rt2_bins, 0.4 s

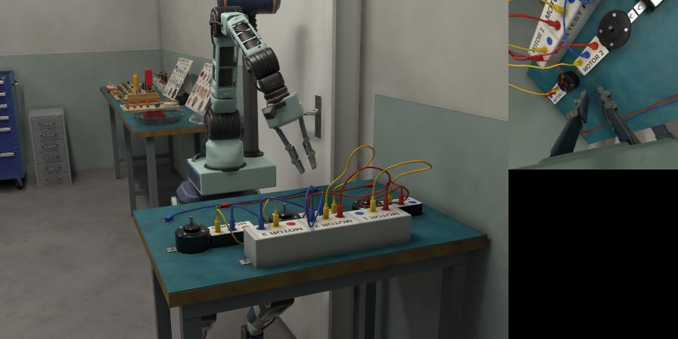R 540 83 969, 17 34 -92, -41 -83 -38, 22. Base. Camera 1827 -480 1333, -92 30 -26, 32 95 -2

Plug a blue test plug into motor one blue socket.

0 83 140 115 152 169 94 215 128 128 128
